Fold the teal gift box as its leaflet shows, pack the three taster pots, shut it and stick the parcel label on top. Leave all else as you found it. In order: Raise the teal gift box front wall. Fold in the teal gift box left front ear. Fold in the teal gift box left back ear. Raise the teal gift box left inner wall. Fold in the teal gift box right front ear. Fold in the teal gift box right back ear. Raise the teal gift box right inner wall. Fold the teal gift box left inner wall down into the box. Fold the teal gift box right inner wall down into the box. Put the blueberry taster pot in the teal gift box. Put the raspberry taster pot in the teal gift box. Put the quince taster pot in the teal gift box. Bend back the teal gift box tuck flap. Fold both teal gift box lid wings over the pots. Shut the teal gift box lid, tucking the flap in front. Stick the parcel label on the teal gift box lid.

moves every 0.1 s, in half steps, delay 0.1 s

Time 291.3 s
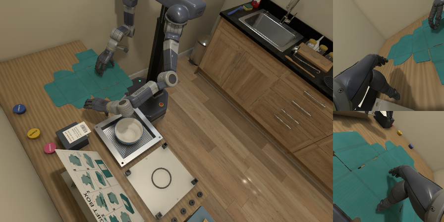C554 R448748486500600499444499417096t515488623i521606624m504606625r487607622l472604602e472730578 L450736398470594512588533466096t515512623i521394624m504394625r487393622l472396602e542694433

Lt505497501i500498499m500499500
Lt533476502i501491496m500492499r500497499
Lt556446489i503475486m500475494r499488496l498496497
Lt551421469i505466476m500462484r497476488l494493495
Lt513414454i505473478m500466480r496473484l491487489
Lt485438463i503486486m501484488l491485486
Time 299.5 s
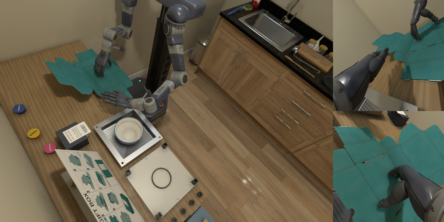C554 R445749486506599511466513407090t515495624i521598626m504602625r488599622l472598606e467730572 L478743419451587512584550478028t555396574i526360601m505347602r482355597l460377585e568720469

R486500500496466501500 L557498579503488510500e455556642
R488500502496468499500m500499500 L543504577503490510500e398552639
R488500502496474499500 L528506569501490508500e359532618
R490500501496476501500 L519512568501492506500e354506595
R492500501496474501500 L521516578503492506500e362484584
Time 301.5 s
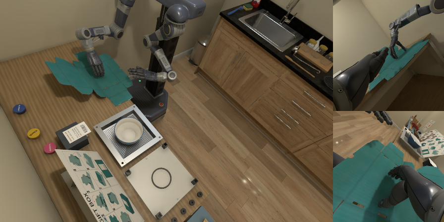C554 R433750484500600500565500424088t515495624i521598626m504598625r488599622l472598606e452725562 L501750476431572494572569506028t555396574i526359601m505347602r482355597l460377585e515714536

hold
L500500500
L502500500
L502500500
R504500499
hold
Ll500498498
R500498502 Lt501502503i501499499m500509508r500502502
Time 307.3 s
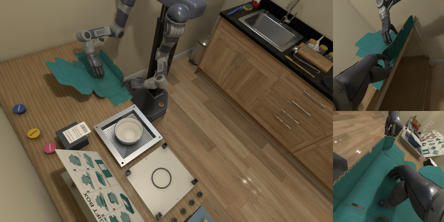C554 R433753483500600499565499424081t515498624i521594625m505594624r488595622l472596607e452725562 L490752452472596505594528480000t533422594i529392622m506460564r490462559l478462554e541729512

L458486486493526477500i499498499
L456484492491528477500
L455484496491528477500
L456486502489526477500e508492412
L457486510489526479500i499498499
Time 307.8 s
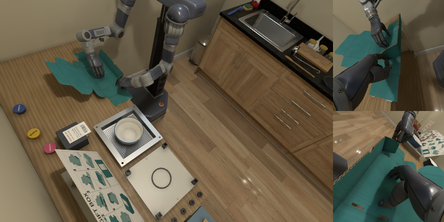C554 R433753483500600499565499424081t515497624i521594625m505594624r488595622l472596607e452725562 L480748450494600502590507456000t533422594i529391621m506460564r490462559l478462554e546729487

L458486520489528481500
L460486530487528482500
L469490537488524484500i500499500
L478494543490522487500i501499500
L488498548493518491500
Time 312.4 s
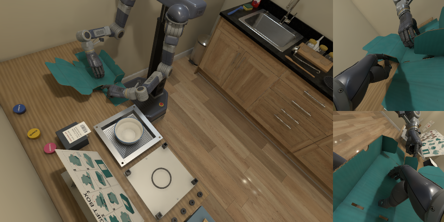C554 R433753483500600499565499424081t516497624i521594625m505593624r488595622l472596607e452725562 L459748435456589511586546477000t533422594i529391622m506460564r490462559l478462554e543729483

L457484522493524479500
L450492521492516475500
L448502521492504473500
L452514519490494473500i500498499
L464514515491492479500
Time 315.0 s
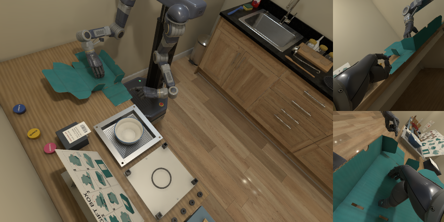C554 R433753483500600499565499424081t515497624i521594625m505593624r488595622l472596607e452725562 L506757444429570488569572510000t533422594i528390621m506460564r490462559l478462554e533727518

L515576520497486519500
L492568501498490514500
L478554487499494510500
L467536478499498504500
L462516471
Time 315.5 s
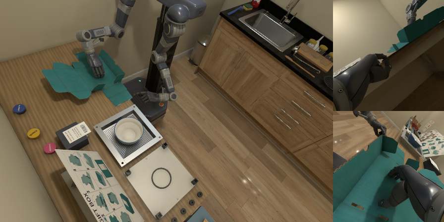C554 R433753483500600499565499424081t515497624i521594625m505594624r488595622l472596607e452725562 L506773446421557478555582515000t533422594i528390621m506460564r490462559l478462554e534728514

L468492474
L482464486
L489444495500502498500
L488436498501504496500
L480432499503510494500
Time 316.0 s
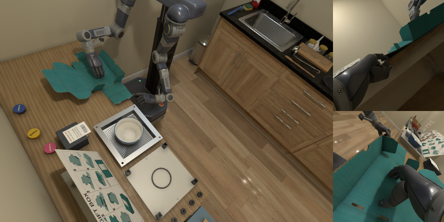C554 R433753483500600499565499424081t515497624i521594625m505594624r488595622l472596607e452725562 L500764441422559480557581514000t533422594i529391621m506460564r490462559l478462554e533727517

L470426500503516492500i500499500
L462424505501522490500
L456424516500524488500i501498500
L449428527502524486500
L442438534502522484500i501498499
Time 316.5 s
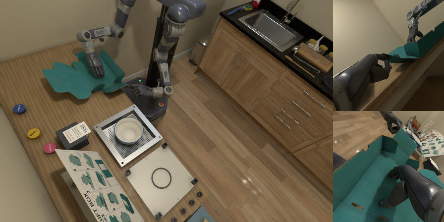C554 R433753483500600499565499424081t515497624i521594625m505593624r488595622l472596607e452725562 L491745444426567494567574505000t533422594i529391622m506460564r490462559l478462554e536727519

L438450537500518484500i500499499e507498505
L437462539500516484500
L441476538500514484500i500498499
L447486540498514484500
L453498539498514484500i501498499
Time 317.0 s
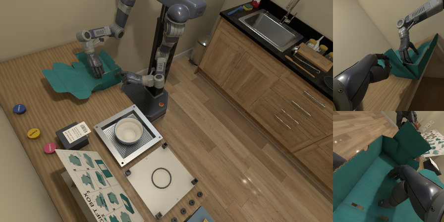C554 R433753483500600499565499424081t515497624i521594625m505594624r488595622l472596607e452725562 L475735455438578506578562493000t533422594i528390621m506460564r490462559l478462554e540727519

L459510536498516482500
L464522529496518482500
L469532522496518482500
L480528513496514486500
L491516505499508492500
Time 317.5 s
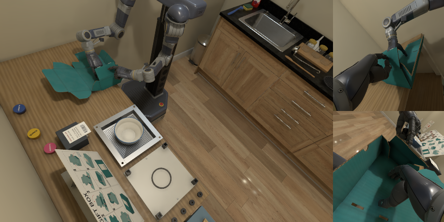C554 R433753483500600499565499424081t515497624i521594625m505594624r488595622l472596607e452725562 L466739464453587512584549478000t533422594i529386619m506460564r490462559l478462554e544728513

hold
hold
Li501504502
hold
L503486492497502494500i500506502
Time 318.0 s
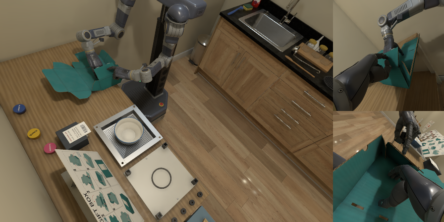C554 R433753483500600499565499424081t515497624i521594625m505594624r488595622l472596607e452725562 L465740464455588513585547476000t533422594i529385619m506460564r490462559l478462554e544729512

L509460479494510487500i500507503
L512444470493516481500i500507503
L508440473493518479500i500505502
L497440480491520479500
L488442484489520479500
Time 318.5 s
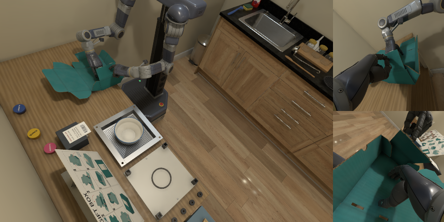C554 R433753483500600499565499424081t515497624i521594625m505593624r488595622l472596607e452725562 L468728459469594512587533463000t533422594i529394623m506460564r490462559l478462554e545729485

L482446488489522479500e488462368
L479446491489524479500i500499500
R501512504 L483458492492518485500i500497499
R501486504 L492480497497508492500i500496499
R499454506 Li500497499
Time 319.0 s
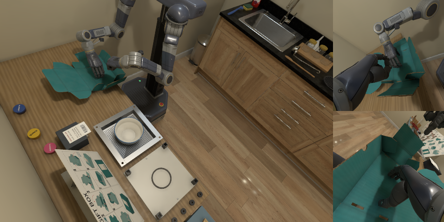C554 R433753484500600500565500424080t515499624i521594625m504594625r488595622l472596607e452725562 L464715456488599507583514445000t533422594i529393622m506460564r490462559l478462554e541719458

R499424510t500500501i500501500
R501416520t500499500
R501434520500502500500
R500468512
hold
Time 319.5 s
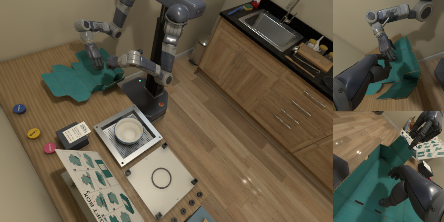C554 R433736487500600500564500423080t515499624i521594625m504594625r488595622l472596607e448723559 L465715456489599508583514445000t533422594i529390622m506460564r490462559l478462554e541719459

hold
R502498502
hold
hold
R499488506498500500500
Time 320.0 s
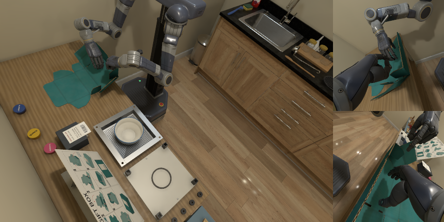C554 R433735487500600500564500423080t515499624i521594625m504594625r488595622l472596607e448723559 L465715456489599508583514445000t533422594i529390622m506460564r490462559l478462554e541719459

R498470512496502499500 L503500504
R502464528494510497500
R507472550492518497500
R511484565489526495500
R514494573487530496500
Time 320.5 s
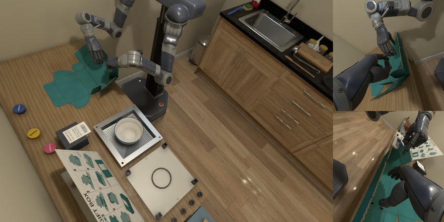C554 R433728495502600494556494418080t515499624i521594625m504594625r488595622l472596607e454726565 L465715456489599508583514445000t533422594i529390622m506460564r490462559l478462554e541719459

R514500575487530496500 L480512517498508498500
R514502575487530494500 L453532537495518495500
R514504573485532494500 L438542547493522491500
R514504573485532494500 L436544549491524491500
R514502575487530496500 L436544551491524493500
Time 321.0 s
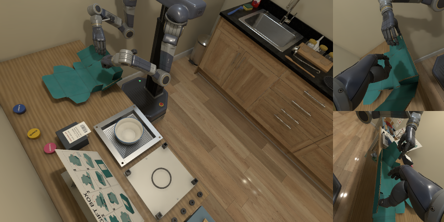C554 R437728514503598479528479406080t515499624i521594625m504594625r488595622l472596607e480730580 L454722463495600505575507434000t533422594i529390622m506460564r490462559l478462554e533717456

R514502575487530496500 L438542551493524493500
R516502572487530494500 L459528536495516497500
R516502572487530494500 L484512514498506500500
R513502551492522497500
R507500519
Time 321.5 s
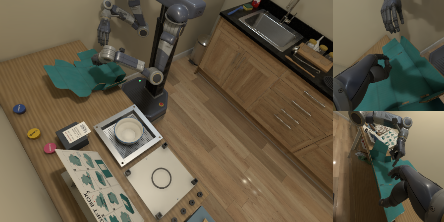C554 R441729534499594466498466406080t515499624i521594625m504594625r488595622l472596607e506722582 L443730472500600501565501424000t533422594i529390622m506460564r490462559l478462554e525714455

hold
hold
R500502500500500500500
R502500502 L502498502
hold
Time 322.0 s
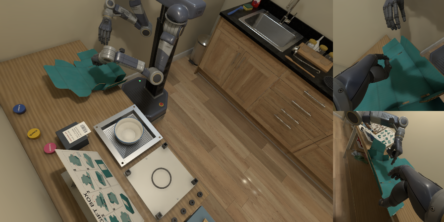C554 R441729534499594466498466406080t515499624i521594625m504594625r488595622l472596607e506722582 L443730472499600501565501424000t533422594i529390622m506460564r490462559l478462554e525714455

L505496503
hold
L502498502
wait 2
Lt500501502
Lt499514515i498501501m500501510r500501503l500501501
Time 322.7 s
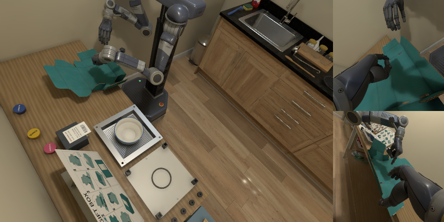C554 R441729535499594466498466406080t515499624i521594625m504594625r488595622l472596607e506722582 L444729472499600501565501424000t533422595i529390622m506460564r490462559l478462554e525715455

Lt494541529i495502501m499492537r500502524l502505510
Lt488566528i493504502m499464555r498477555l500496538
Lt487567514m499442546r496441556l496463552
Lt488549500m499450521r498435533l495429532
Lt493527496m499473504r499455506l495444508
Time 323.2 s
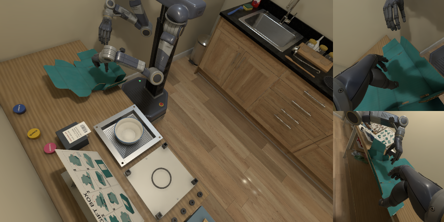C554 R441729535499594466498466406080t515499624i521594625m504594625r488595622l472596607e506722582 L444729472499600501565501424083t519500626i522394624m504409626r487413624l476427609e525715455

Lt496513497m500485499l497473495
Lm500491500r500493498l499493497
Ll500496498
Lr500498500l499497498
Rt503502501i500502500m500501500
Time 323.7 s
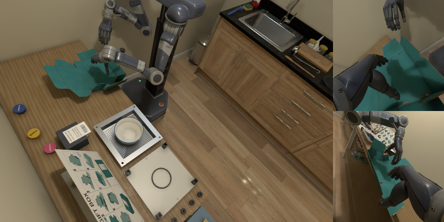C554 R441729535499594466498466406080t515499624i521594625m504594625r488595622l472596607e506722582 L444729472499600501565501424096t515512623i521394624m504394626r487393621l473400604e525715455

Rt529519501i501514496m500509500r500503500 Ll499496498
Rt552546489i503529489m500524499r499515498l498505498
Rt551569469i505537480m500543488r497527493l494513492
Rt519577455i505531478m501546478r495541479l491519487
Rt489560461i503518484m501527484r496532480l490524479
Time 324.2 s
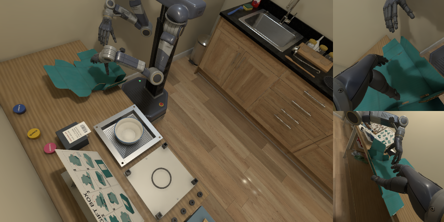C554 R441729535499594466498466406052t577570596i526634606m504639614r485626613l467607601e506722582 L444729472499600501565501424096t515513623i521394624m504394626r487393622l472396602e525715455

Rt481533478i501508492m500511491l493516485
Rt492510494m500504496r500502499l498504495
Rt499496506i501495506m500484511r501490508l500500499
Rt494489514i502484514m500426518r503448521l502480514
Rt483484516i502478517m501395482r506407496l510438512
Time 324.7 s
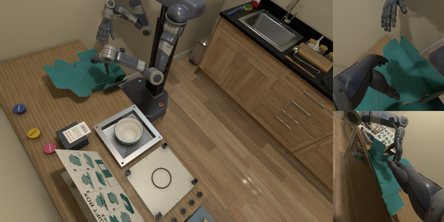C554 R441729535499594466498466406017t560595583i528635606m504620623r484622614l461616592e506722582 L444729472499600501565501424096t515513623i521394624m504394626r487393622l472396602e525715455

Rt473484511i501477515m501420445r506414454l516420480
Rt478490505m501467448r503456442l512444453
Rt486494501m500496477r501491463l508482460
Rt494492496i500496502m500500493l503500482
Ri500497501m500501495r500500495l501502494
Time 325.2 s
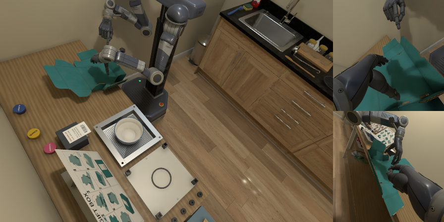C554 R441729535499594466498466406000t533582594i529612621m505540568r490537561l478536558e506722582 L444729472499600501565501424096t515513623i521394624m504394626r487393622l472396602e525715455

L502510502t500493502i500510502m500507500r500508500l500505503
Rt500498500 L504532501500502500500t500488502m500512500r500512500l500509504
Rt499499500l500500499 L504550501t500492501r500510500l500505502
L504554501500502500500t500496500i500504500m500504500l500501501
L504554501500504500500t500501500i499500500l500501501
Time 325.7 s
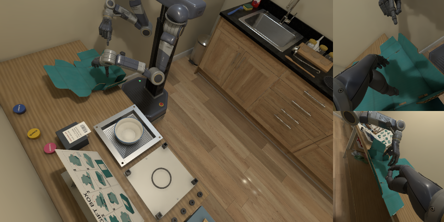C554 R441729535499594466498466406000t533579594i529610621m505540564r490538559l478538554e506722582 L444739472500600501564501423082t515502625i521405626m504405626r487405622l472402606e528718459

L504554501t500492501i499504500m500502500
L502550502498502500500t500499500i500499500m500500499e514508510
L502544502500502500500t500492501i500504501m500502500
L502536502500502500500t500502499i500499499m499500500
L502528502t500499500i500501500m500501500
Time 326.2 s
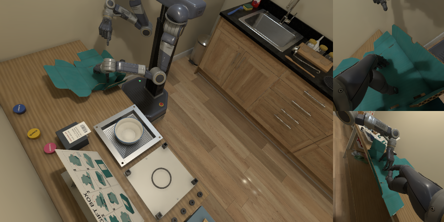C554 R441729535499594466498466406000t532579594i529610621m505540564r490538559l478538554e506722582 L445752472500600501562501422075t515497625i521408626m504407625r487405622l472404607e531720462

L502518502t500493500i500503500m500503500
L502512500t499503499i500499500m500499500
L507512493
L516510482502498500500
L522510471500494500500t499505500
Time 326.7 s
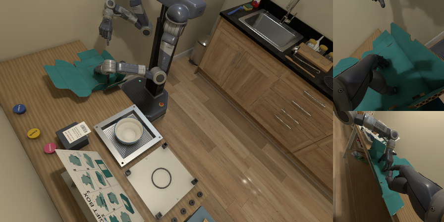C554 R441729535499594466498466406000t532579594i529610621m505540564r490538559l478538554e506722582 L446753471500600501562501422076t515496624i521406626m504404625r487405622l472404607e532720462

L524510466500492500500
L525510464502494500500t500508500
L525510464502494500500t500506499
L520512473i500499500m500501501
L509512491t501496500i500501500m500503500
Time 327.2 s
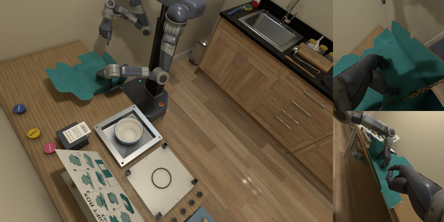C554 R441729535499594466498466406000t532579594i529610621m505540564r490538559l478538554e506722582 L451753463499600500566501425083t514502624i521406626m504402625r487405622l472404607e536721464

L502512502t501490501i500504500
Lt501487501i500506500m500506500
Lt501488501i500505501m500505501
Lt501490501
Lt501493501i500502500
Lt501497501i500501500
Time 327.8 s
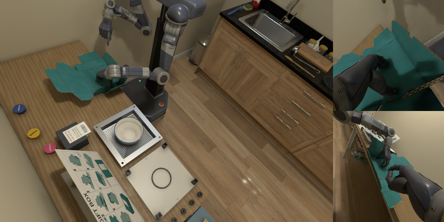C554 R441729535499594466498466406000t532579594i529610621m505540564r490538559l478538554e506722582 L451753463499600500567501425077t514499624i521408626m504405625r487405622l472404607e536721463

R500500500e497504478 Lt501498500i500499499m500502500
Re497504464 Lt501499500i500499500
Re497502466 Li500498500
Re498500470
Re498500468 Lt501499500m500501501
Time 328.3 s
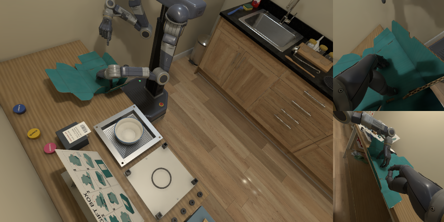C554 R441729535499594466498466406000t532579594i529610621m505540564r490538559l478538554e506723574 L451753463499600500566501425078t514500624i521408626m504405625r487405622l472404607e536722463

Re496500468
Re496498468
Re496498468 Lt501500501
R505514503498502500500
R510538511496508501500
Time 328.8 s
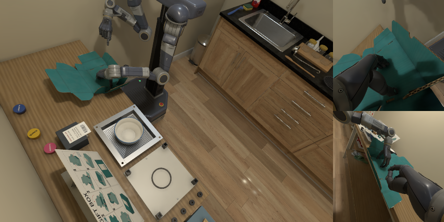C554 R441730535499594465497465406000t532579594i529610621m505540564r490538559l478538554e507722566 L451753463499600500567501425079t515500625i521407626m504406625r487405622l472404607e536722463

R514552514494510501500e550466465 L504514499t501499500
R516554516494510501500e541466462 Lt501495500i500502500m500501500
R516554514494510501500e532470467 Lt501493500i500503500m500502500
R516556514494510501500 Lt501494500i500502500
R514554514494512501500 Lt501496500i500501500
